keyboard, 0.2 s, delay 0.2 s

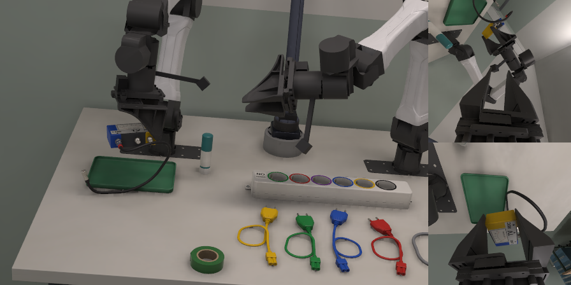R -72 629 1388, -6 99 -10, 27 -8 -96, 60. L 116 532 1333, -96 18 23, -28 -77 -57, 32. Camera 762, 4 42 91, 100 -8 0

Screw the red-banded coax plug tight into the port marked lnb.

R> f26 w8 i2 e5 x10
